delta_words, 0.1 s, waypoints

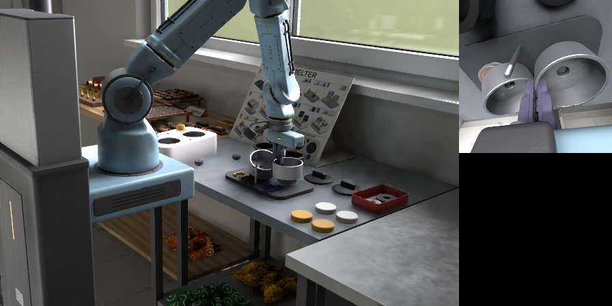R 143 482 1520, 0 100 1, 62 1 -78, 3. Base. Camera 556, 1 29 96, 100 -2 0

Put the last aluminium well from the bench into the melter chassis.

R right 0 tipaway 0 close 3 B500500500
